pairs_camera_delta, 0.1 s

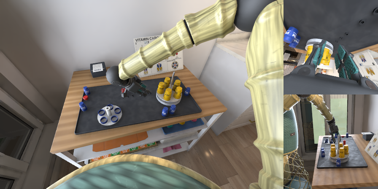R 13 -25 687, 56 26 78, -46 -69 56, 38. Camera 1373, 0 -70 -71

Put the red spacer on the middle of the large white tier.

position x=-27 y=-7 z=+10 rotation rx=-3.5 ry=-3.6 rz=+7.0
